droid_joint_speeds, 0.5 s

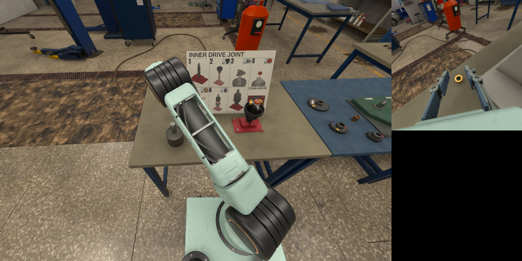R joints -39 59 -15 68 -66 38 -72, 783 223 67, 77 -35 -53, -41 -91 1, 47. Torso joints 261. Base. Head 0 53. Camera -5 135 589, 61 0 -79, 0 -100 0

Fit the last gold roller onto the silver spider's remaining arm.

[0.02, 0.15, -0.01, -0.11, -0.01, -0.03, 0.05, 0.66, 0.000, 0.000, 0.000, 0.000, 0.00, 0.00]
